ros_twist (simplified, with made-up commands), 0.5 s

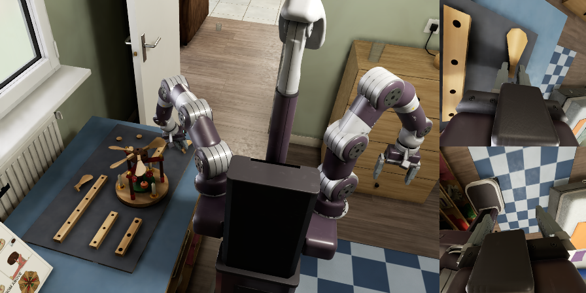R 215 -380 297, 0 0 -100, 0 -100 0, 94. L 471 439 40, 30 -30 -90, 5 -94 33, 22. Base. Camera -796 49 1166, 75 13 -65, 21 -98 5

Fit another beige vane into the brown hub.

right_twist: {linear: {x: 0.000, y: 0.000, z: 0.000}, angular: {x: 0.00, y: 0.00, z: 0.00}}
right_gripper: {position: 0.094}
left_twist: {linear: {x: 0.000, y: -0.002, z: -0.003}, angular: {x: 0.00, y: 0.00, z: 0.00}}
left_gripper: {position: 0.000}
cmd_vel: {linear: {x: 0.000, y: 0.000}, angular: {z: 0.000}}
